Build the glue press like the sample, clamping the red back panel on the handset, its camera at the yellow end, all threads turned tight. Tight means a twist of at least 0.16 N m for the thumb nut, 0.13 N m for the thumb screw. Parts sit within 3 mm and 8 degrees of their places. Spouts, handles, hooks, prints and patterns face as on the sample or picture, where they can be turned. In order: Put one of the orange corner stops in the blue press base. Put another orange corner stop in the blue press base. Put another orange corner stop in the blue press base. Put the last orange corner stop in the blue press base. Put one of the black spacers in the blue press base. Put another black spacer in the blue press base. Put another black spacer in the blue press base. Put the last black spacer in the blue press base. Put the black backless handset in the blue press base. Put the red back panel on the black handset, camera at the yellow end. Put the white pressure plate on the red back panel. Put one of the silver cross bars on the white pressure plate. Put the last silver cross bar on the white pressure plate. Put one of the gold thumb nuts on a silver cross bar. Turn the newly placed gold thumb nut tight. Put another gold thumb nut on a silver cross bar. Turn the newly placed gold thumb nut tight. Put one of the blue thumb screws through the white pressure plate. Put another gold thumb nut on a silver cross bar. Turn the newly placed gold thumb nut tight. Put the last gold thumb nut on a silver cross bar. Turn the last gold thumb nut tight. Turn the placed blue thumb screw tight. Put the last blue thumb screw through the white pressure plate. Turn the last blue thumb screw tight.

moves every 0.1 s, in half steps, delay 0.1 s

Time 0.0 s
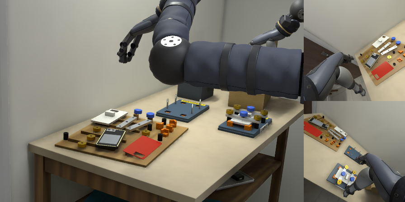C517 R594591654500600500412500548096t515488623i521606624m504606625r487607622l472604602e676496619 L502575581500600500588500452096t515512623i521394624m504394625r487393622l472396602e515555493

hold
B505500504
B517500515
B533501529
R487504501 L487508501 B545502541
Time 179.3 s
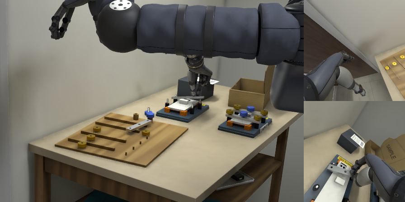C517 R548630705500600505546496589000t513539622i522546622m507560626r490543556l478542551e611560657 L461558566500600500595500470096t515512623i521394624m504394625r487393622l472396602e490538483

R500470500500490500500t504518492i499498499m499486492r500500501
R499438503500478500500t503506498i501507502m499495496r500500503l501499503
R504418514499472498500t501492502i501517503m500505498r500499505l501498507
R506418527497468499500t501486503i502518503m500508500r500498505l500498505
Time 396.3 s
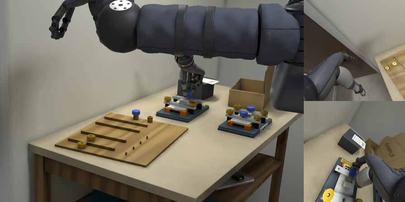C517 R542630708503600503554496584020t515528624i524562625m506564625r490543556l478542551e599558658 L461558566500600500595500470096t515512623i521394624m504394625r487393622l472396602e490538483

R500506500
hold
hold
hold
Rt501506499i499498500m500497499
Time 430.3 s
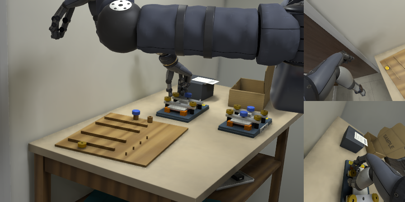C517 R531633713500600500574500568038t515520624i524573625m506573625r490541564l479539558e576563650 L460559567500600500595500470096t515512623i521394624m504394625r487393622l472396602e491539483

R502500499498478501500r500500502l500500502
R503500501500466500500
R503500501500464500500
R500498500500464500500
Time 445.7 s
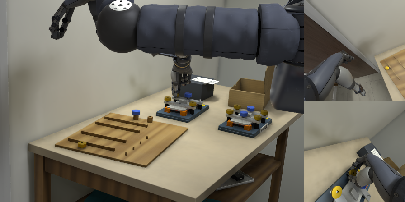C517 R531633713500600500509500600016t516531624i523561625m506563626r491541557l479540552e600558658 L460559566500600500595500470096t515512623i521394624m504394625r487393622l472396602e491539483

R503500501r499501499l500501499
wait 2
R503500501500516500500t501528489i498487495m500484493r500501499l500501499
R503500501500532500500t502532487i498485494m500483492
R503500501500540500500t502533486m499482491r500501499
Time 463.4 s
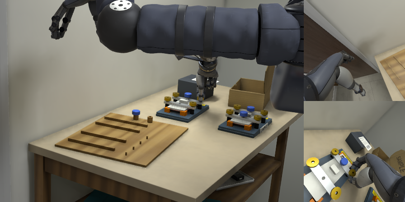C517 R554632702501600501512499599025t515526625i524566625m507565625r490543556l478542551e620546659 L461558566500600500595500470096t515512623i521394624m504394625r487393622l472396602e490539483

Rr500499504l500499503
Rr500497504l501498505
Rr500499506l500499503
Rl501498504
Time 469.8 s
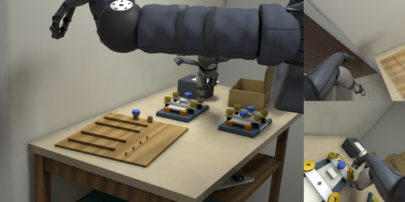C517 R553631705503598520512480597043t512516625i524573625m507573625r490540566l479539559e618549659 L461558566500600500595500470096t515512623i521394624m504394625r487393622l472396602e491539483

R484502515494500502500t506505500
R484502508485500503500t503506499
R496504493481500503500t501505499
R512504482478500503500t498501500
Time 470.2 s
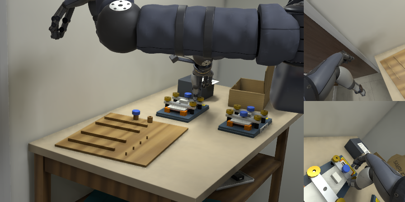C517 R550632706501599511512489599037t518521624i524573625m507573625r490540566l479539559e617550659 L460559567500600500595500470096t515512623i521394624m504394625r487393622l472396602e490539483

R520504480481500503500
R518502484487500502500
R511502491491500501500
Rt499500500
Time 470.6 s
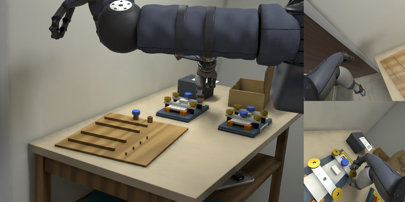C517 R554632702500600500512500599038t516520625i524573625m507573625r490540566l479539559e620546659 L461558566500600500595500470096t515512623i521394624m504394625r487393622l472396602e490539483

R502500499
hold
R500500500
hold
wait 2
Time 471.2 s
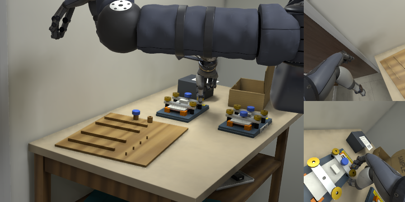C517 R554633702500600500512500599038t515520625i524573625m507573625r490540566l479539559e620546659 L461558566500600500595500470096t515512623i521394624m504394625r487393622l472396602e490539483

hold
R506496498512500497500
R513492498524500496500
R515492497527500497500
R514492500525500498500
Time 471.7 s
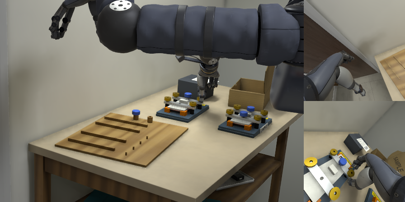C517 R556631702502599513512487598038t515520625i524573625m507573625r490540566l479539559e621546659 L461558566500600500595500470096t515512623i521394624m504394625r487393622l472396602e490539483

R504496507516500499500
R493498514506500498500
R478500514
R470500512
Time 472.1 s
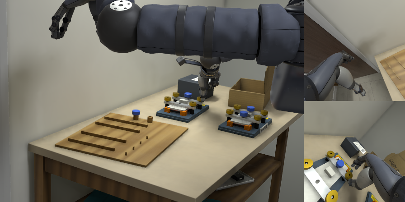C517 R555631705503598520512479597041t512518625i524573625m507573625r490540566l479539559e620548659 L461558566500600500595500470096t515512623i521394624m504394625r487393622l472396602e490539483

R474500522t504503500
R484500537t505506499
R498500549t504509499
R515500548t501510499
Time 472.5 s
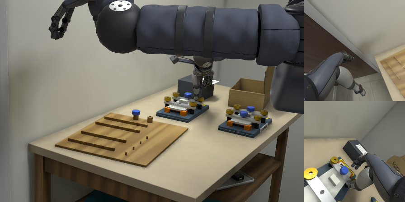C517 R551631711503598520512480597040t518518624i524573625m507573625r490540566l479539559e616551659 L460559566500600500595500470096t515512623i521394624m504394625r487393622l472396602e491539483

R541500526t499506499
R558498498t498500500
R536498467t498498500
R503498450
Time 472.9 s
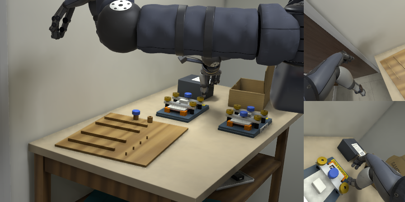C517 R560631711503598521512479597036t516522624i524573625m507573625r490540566l479539559e622546659 L461558566500600500595500470096t515512623i521394624m504394625r487393622l472396602e490539483

R482502457t499498500
R474502471t500498501
R467502486t502496501
R462500501t505497501
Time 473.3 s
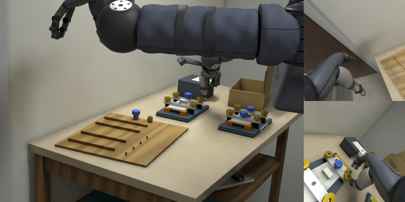C517 R556631705503598520512479597039t510519624i524573625m507573625r490540566l479539559e620548659 L461558567500600500595500470096t515512623i521394624m504394625r487393622l472396602e490539483

R468498521t507500500
R479500538t507504500e479508501
R496500548t505507500
R513500549t502509500
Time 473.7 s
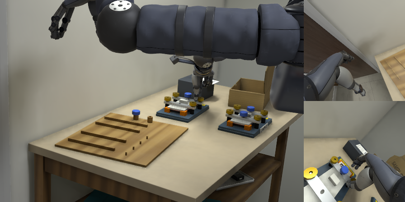C517 R551631711503598520512479597041t518517625i524573625m507573625r490540566l479539559e616550659 L460559566500600500595500470096t515512623i521394624m504394625r487393622l472396602e491539483

R541500526t499505500
R558498498t497501500
R536498467
R502498451
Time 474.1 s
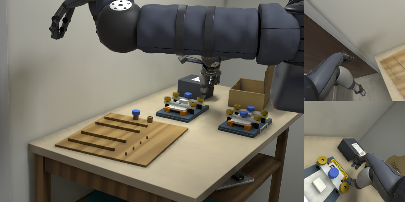C517 R560631711503598521512479597037t516521625i524573625m507573625r490540566l479539559e621546659 L461558566500600500595500470096t515512623i521394624m504394625r487393622l472396602e490539483

R482500457t499499500
R473500473
R466500489t502498500
R462500501t505498500
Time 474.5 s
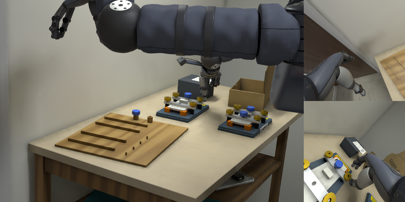C517 R556631705503598520512479597039t510519624i524573625m507573625r490540566l479539559e620548659 L461558567500600500595500470096t515512623i521394624m504394625r487393622l472396602e490539483

R470500520t507501500
R479500538t507504500
R495500551t505507499
R514500551t502509499
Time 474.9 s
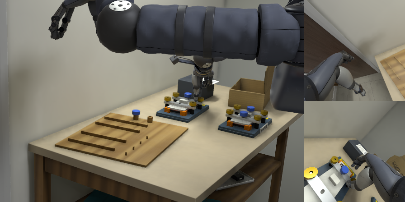C517 R551631711503598520512480597040t518518624i524573625m507573625r490540566l479539559e616551659 L460559566500600500595500470096t515512623i521394624m504394625r487393622l472396602e491539483

R541498526t499504500
R557498496t497500500
R536498467
R502498451t498499500
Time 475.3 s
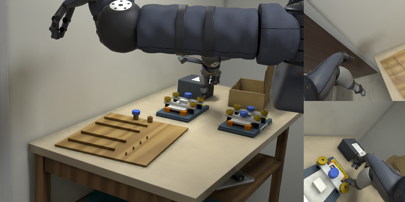C517 R560631711503598521512479597037t516521624i524573625m507573625r490540566l479539559e622546659 L461558566500600500595500470096t515512623i521394624m504394625r487393622l472396602e490539483

R482500457
R474502471
R466500489
R462500501t505498501
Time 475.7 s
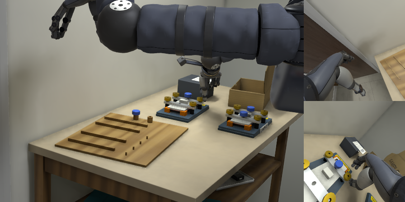C517 R556631705503598520512479597039t510519624i524573625m507573625r490540566l479539559e620548659 L461558567500600500595500470096t515512623i521394624m504394625r487393622l472396602e490539483

R468500521t507501501
R479500538t507504500
R497500550t505508500
R514500551t502509499
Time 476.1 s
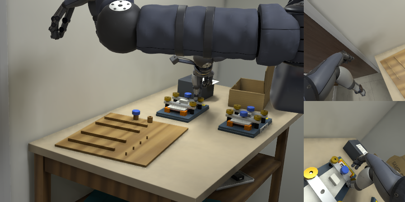C517 R551631711503598520512480597040t518518625i524573625m507573625r490540566l479539559e616551659 L460559566500600500595500470096t515512623i521394624m504394625r487393622l472396602e491539483

R539498527t499504499
R557498496t497500500
R536498467
R503498450
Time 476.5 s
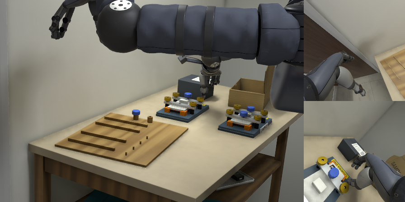C517 R560631711503598521512479597037t516521624i524573625m507573625r490540566l479539559e622546659 L461558566500600500595500470096t515512623i521394624m504394625r487393622l472396602e490539483

R482500457t499499500
R473502473
R466502489t502498500
R462500496498500501500t505498500
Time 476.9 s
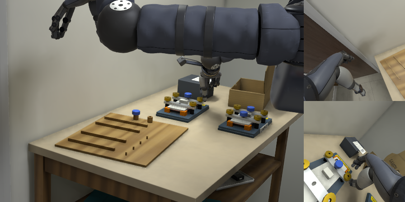C517 R556631705503598520512479597039t510519624i524573625m507573625r490540566l479539559e620548659 L461558567500600500595500470096t515512623i521394624m504394625r487393622l472396602e490539483

R467500500491500504500t507501500
R476504496483500504500t508504500
R499506491478500503500t502503500
R513504491478500503500t499501500
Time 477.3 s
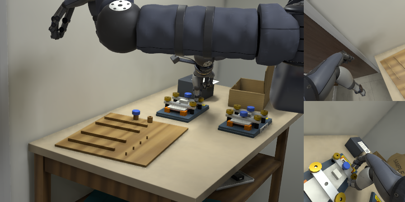C517 R551632703501600509512490599038t517520624i524573625m507573625r490540566l479539559e618549659 L460559567500600500595500470096t515512623i521394624m504394625r487393622l472396602e491539483

R517502494482500502500
R513502494489500502500
R506502498494500502500
hold
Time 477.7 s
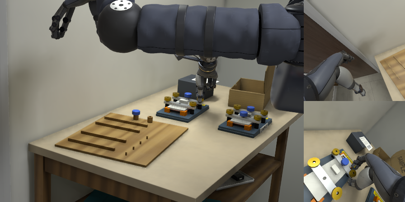C517 R554633702500600500512500599038t515520624i524573625m507573625r490540566l479539559e621547659 L461558566500600500595500470096t515512623i521394624m504394625r487393622l472396602e491539483

hold
hold
hold
R497496499512500497500
R494494499524500496500
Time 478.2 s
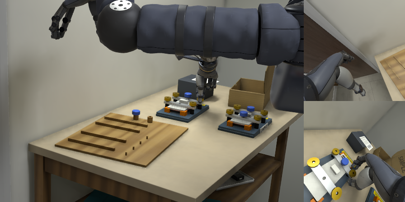C517 R554633702500600501512499599038t515520624i524573625m507573625r490540566l479539559e620547659 L461558566500600500595500470096t515512623i521394624m504394625r487393622l472396602e490539483

R493494497527500497500e488510500
R496492501527502497500
R498494508518500498500
R504500514
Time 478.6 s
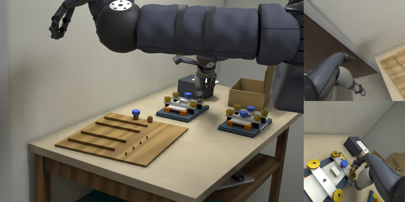C517 R553631703502598520512480597038t515520624i524573625m507573625r490540566l479539559e618549659 L461558566500600500595500470096t515512623i521394624m504394625r487393622l472396602e490539483

R502500513500500500500
R495500510
R490500521t499504500
R490500535t500505500
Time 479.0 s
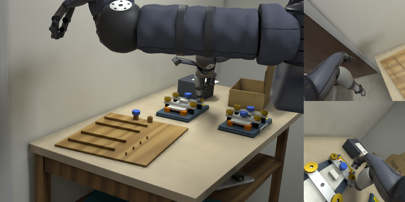C517 R552631705503598521512479597042t515516625i524573625m507573625r490540566l479539559e617550659 L461558566500600500595500470096t515512623i521394624m504394625r487393622l472396602e491539483

R497500547t501509500
R514500551t500512499
R542500528t497509499
R558498498t499501500
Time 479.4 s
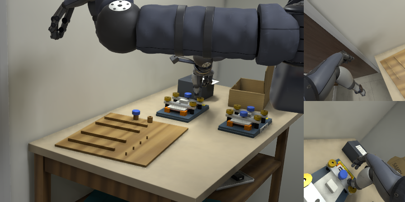C517 R553631714503598521512479597036t515522624i524573625m507573625r490540566l479539559e618549659 L460559567500600500595500470096t515512623i521394624m504394625r487393622l472396602e490539483

R536498467t500497500
R503498450
R480500455
R474502471
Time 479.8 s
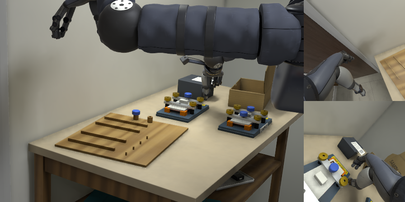C517 R559631707503598521512479597036t514522624i524573625m507573625r490540566l479539559e622546659 L461558566500600500595500470096t515512623i521394624m504394625r487393622l472396602e490539483

R466502489
R463500502
R468498521t507502500
R481498536t507505500
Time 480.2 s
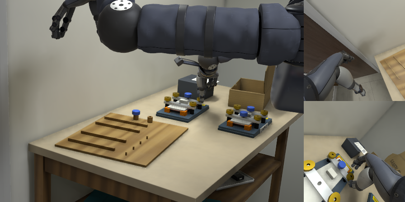C517 R553631705503598521511479597044t511514624i524573625m507573625r490540566l479539559e618550659 L461558566500600500595500470096t515512623i521394624m504394625r487393622l472396602e491539483

R496500548t505508500
R514500551t501509500
R541500526t499505500
R558498498t497500500
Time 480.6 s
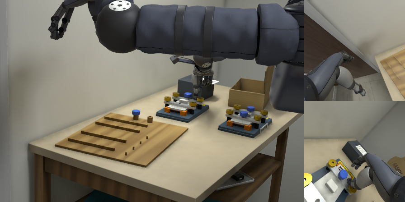C517 R553632714503598520512479597036t518522625i524573625m507573625r490540566l479539559e618550659 L460559567500600500595500470096t515512623i521394624m504394625r487393622l472396602e490539483

R536498467t497498500
R502498451
R482500457
R474500471
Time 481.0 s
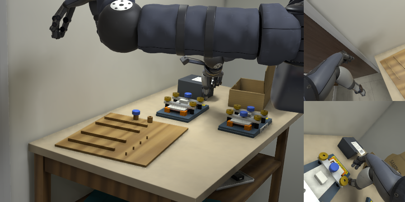C517 R559631707503598521512479597036t514522624i524573625m507573625r490540566l479539559e622547659 L461558566500600500595500470096t515512623i521394624m504394625r487393622l472396602e490539483

R476500485
R482500495498500501500t504499500
R490502495489500502500t506500500
R496504491481500503500t505502500
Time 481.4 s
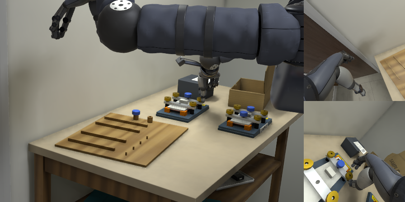C517 R555631704502598520512480597040t513518625i524573625m507573625r490540566l479539559e620548659 L461558566500600500595500470096t515512623i521394624m504394625r487393622l472396602e490539483

R497506492473502503500t502502500
R493508497472498501500t499501500
R494504499482484502500
R497500499494472502500
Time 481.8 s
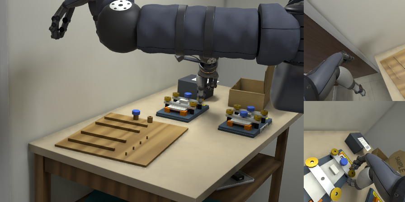C517 R554633702501600501510499600038t516520624i524573625m507573625r490540566l479539559e621546659 L461558566500600500595500470096t515512623i521394624m504394625r487393622l472396602e491539483

R501498497500468500500
R502500499500472500500
R502500499500480500500
R500500500500486500500
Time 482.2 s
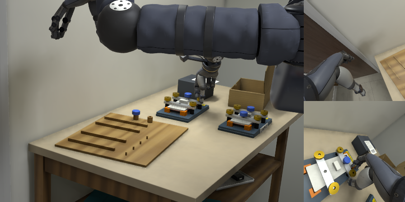C517 R554633702500600500489500599038t515520624i524573625m507573625r490540566l479539559e624543659 L461558566500600500595500470096t515512623i521394624m504394625r487393622l472396602e491539483

hold
hold
hold
hold
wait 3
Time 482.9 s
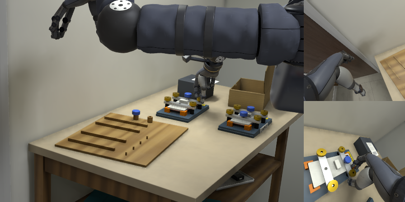C517 R554633702500600500484500599038t515520624i524573625m507573625r490540566l479539559e624542659 L461558566500600500595500470096t515512623i521394624m504394625r487393622l472396602e490539483

R497500499
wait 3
Rt500505500i499495500m500495500
hold
Rt500505500m500495500
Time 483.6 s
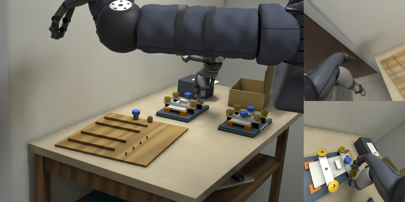C517 R554633702500600500484500599033t516522624i524570625m507571625r490540566l479539559e624543659 L461558566500600500595500470096t515512623i521394624m504394625r487393622l472396602e490539483

Rt499504500i500496500m500495500
Rt499504500i500496500m500495500
Rt500504500i500496500m500495500
Rt500505500i500496500m500495500
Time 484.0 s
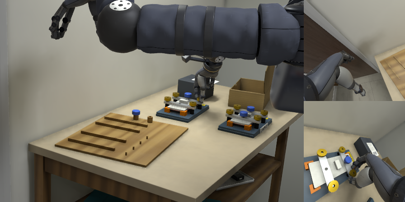C517 R553633702500600500484500599023t515527625i523565625m507565625r490540566l479539559e624543659 L461558566500600500595500470096t515512623i521394624m504394625r487393622l472396602e490539483

Rt500499500i500496500m499500500
Ri500495500m500500499
Rt501508498i500498499m500495498
Rt502519495i499494498m500490497r500500498l500500498
Rt502520495i499493498m499490497r500500497l501500497
Rt502521493i499491497m499490496
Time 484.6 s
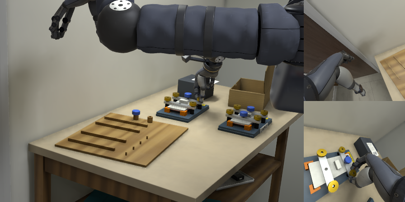C517 R554633702500600500484500599018t515529624i524562625m507563625r491540565l479539558e624543659 L461558566500600500595500470096t515512623i521394624m504394625r487393622l472396602e490539483

Rt502521493m499489495r500500497l501501497
Ri498491496r499500497
Rl500500498
Ri498492497r500500497l500500498
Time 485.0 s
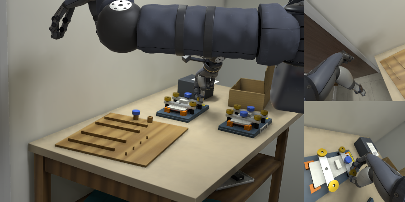C517 R554633702500600500484500599016t515530624i524561625m505562625r490540561l479540555e624543659 L461558566500600500595500470096t515512623i521394624m504394625r487393622l472396602e491539483

R500498500500508500500
R500498500500524500500r500501497l500501498
R500498500500536500500t502524492i498490497m500488495l500501498
R501498502500540500500t504526490i498489496m500486494
